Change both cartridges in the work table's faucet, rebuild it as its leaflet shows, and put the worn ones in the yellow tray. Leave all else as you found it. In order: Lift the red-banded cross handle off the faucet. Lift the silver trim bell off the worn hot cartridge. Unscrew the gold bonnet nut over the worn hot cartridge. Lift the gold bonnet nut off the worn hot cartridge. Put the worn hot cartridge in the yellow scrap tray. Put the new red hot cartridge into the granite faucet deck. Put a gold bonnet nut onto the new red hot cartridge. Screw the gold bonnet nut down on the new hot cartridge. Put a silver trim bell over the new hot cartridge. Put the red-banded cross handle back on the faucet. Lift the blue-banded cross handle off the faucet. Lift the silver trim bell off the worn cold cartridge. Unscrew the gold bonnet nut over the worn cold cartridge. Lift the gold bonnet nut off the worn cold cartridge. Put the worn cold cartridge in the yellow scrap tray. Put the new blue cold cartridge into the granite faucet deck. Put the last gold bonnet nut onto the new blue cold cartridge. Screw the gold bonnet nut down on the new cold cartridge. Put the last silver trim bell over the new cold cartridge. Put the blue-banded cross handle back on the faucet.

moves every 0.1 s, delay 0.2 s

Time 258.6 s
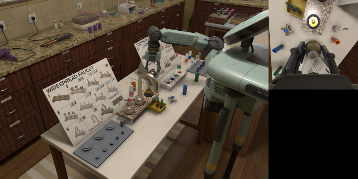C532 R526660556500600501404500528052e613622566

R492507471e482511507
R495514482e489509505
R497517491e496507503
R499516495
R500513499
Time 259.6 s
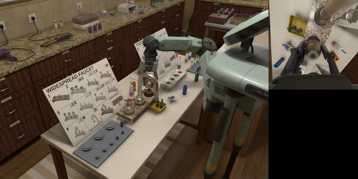C532 R521667538500600500404500528052e605625569

hold
R500500500
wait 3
R500501500
R500503501
R500504501
R500504500
R500505500
R500505500
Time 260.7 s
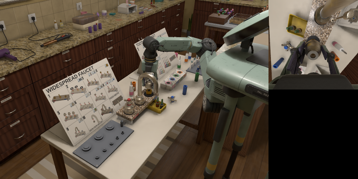C532 R521669538500600500404500528052e605626569

R500504500
R500504500
R500505500
R500505500
R500504500
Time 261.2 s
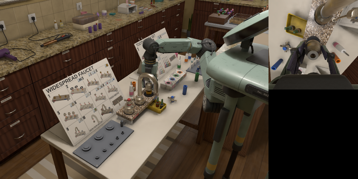C532 R521672538500600500404500528052e605627569

R500504500
R500504500
R500503500
R500502500
hold
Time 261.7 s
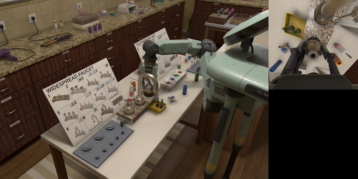C532 R521674539500600500404500528052e605628570

R500502499
R500504499
R500505500
R500505500
R500505500
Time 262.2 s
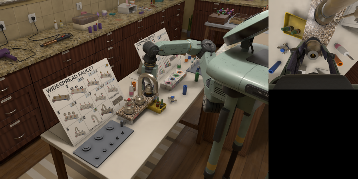C532 R521676538500600500404500528052e605628570

R500505500
R500505501
R500505500
R500505500
R500505500
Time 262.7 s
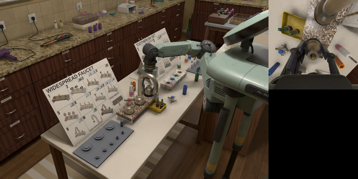C532 R521679538500600500404500528052e605629570

R500503500
hold
R500500500
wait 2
R500501500500500500516
hold
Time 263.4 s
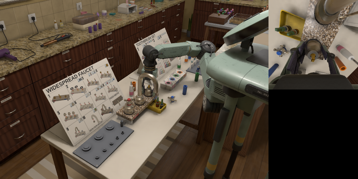C532 R521681538500600500404500528052e605630571

hold
hold
hold
hold
R500495500
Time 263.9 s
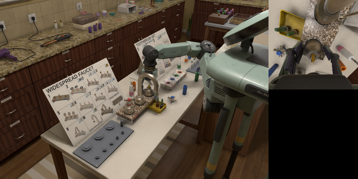C532 R521681538500600500404500528068e605630571

R500486500
R500476500e498492497
R501470500e498490496
R501468500e499488495
R502470500500499500500e499488494
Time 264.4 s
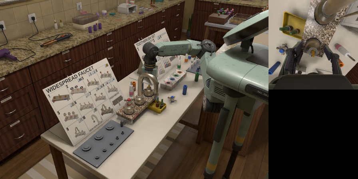C532 R521673538500600500404500528068e605627569

R508474500500497500500e504492496
R517480500500495500500
R530488500500492500500
R544495500500489499500
R552504500500486499500
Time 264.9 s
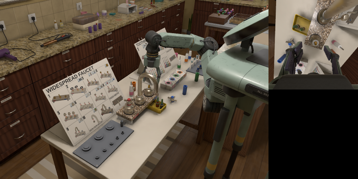C532 R525660538499600500403499524068e608623568

R553513500500484500500e552518495
R547522500500484500500e554512488
R537530500500486499500e544512488
R525535499499488499500e533514491
R513534500499491499500e522506491
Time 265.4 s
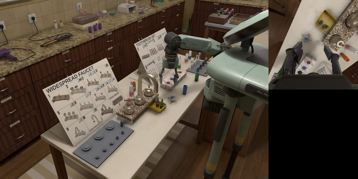C532 R551664538499600501400499498068e633631565

R507527500500494499500e512504495
R503518500
R501510500500499500500
R500504500500499500500
hold
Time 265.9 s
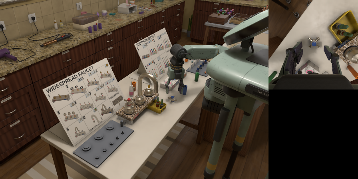C532 R558680538500600500402500483068e644637562

R500500500
hold
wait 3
R501508500500500500497
R501517500
R501523500
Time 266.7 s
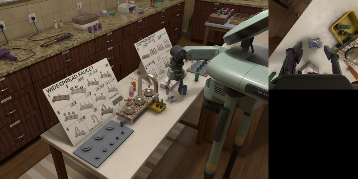C532 R559682538500600500402500482068e644637562

R500524500
R500519500
R500513500
hold
hold
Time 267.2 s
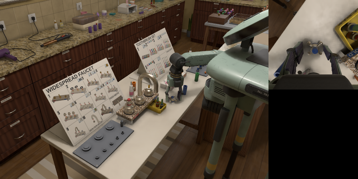C532 R559693538500600500402500482065e645642563

R500500500
hold
R500500500500500500461
hold
hold
hold
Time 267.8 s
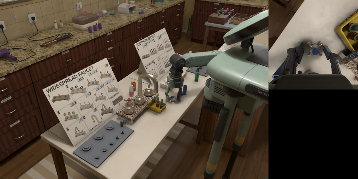C532 R559693538500600500402500482061e645642563

hold
hold
hold
hold
R500499500
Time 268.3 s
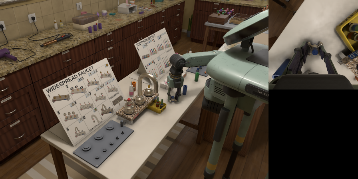C532 R559693538500600500402500482037e645642563

R500490500
R500478500
R498464500
R495452500e490479498
R487447500
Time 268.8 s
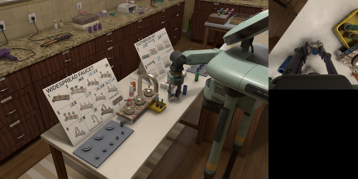C532 R559684538499600500402500482037e645638562

R477448500
R467458500
R458467500
R450481501e449480505
R446493501e442498512
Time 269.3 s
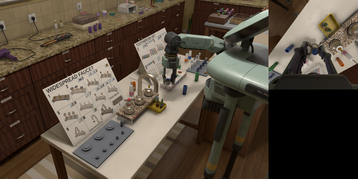C532 R547661538500600500402500482037e633625562

R454504500e451507512
R466512500
R481514501
R492513501
R498508500
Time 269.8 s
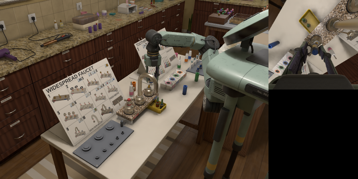C532 R524660538501600500402501482037e608621567

hold
hold
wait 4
R500501501
R499503502
R499505501
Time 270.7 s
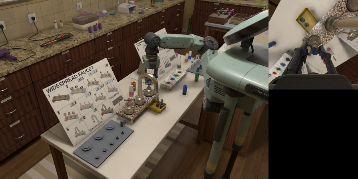C532 R523663539500600500402500482037e606623567

R500505500
R500505500
R500504500
R500505501
R500505501
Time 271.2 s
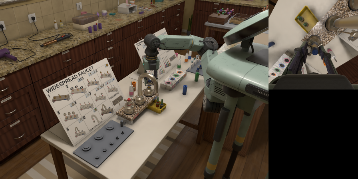C532 R523666539500600500402500482037e606623568

R500505501
R500505501
R500504501
hold
R500501501
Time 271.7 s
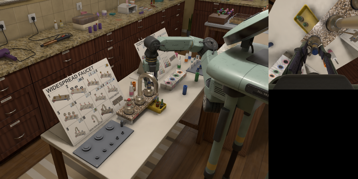C532 R523668539500600500402500482037e607624568

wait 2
R500504501
R500507501
R500510501
R500512501
R500512501
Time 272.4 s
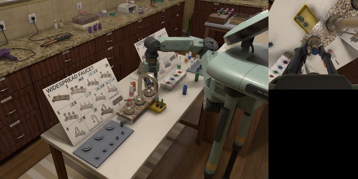C532 R523669539499600500402499482037e607625568

hold
R499508501
R499505501
R500501501
R500498501
hold
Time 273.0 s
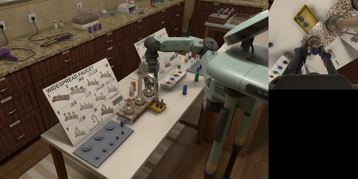C532 R523669539499600500402499482037e607625568

hold
R500500500500500500500
hold
hold
hold
R500500500500500500529
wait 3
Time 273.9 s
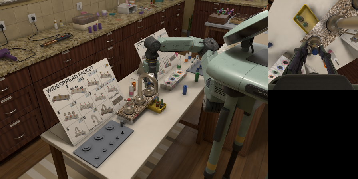C532 R523669539499600500402499482038e607625568

hold
hold
R500496500
R500488501500500499500
R500477501
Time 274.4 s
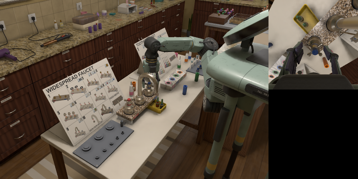C532 R523669539499600500402499482066e607625568

R501467500
R504460498
R511461494
R518465490
R526474485e515493494
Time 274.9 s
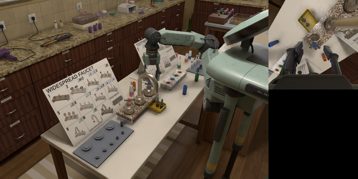C532 R524653538500600500402500482066e607617564

R530481483
R528490485
R523496487
R516499491
R510500495
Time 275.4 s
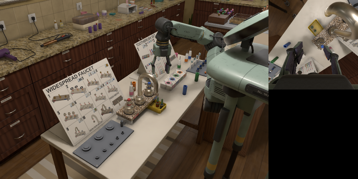C532 R538641530499600501402499482066e617614561

R504500498
hold
hold
hold
hold
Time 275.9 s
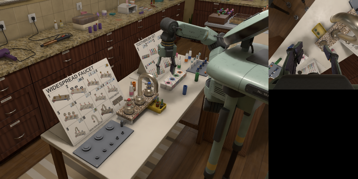C532 R542641528500600500402500482066e619614561

hold
hold
hold
hold
hold
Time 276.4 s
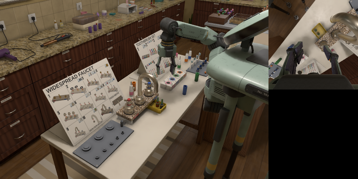C532 R542641528500600500402500482066e619614561

hold
hold
hold
hold
hold
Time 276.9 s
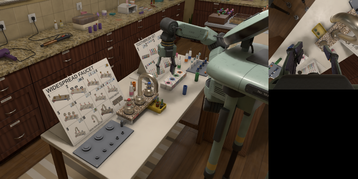C532 R542641528500600500402500482066e619614561

done
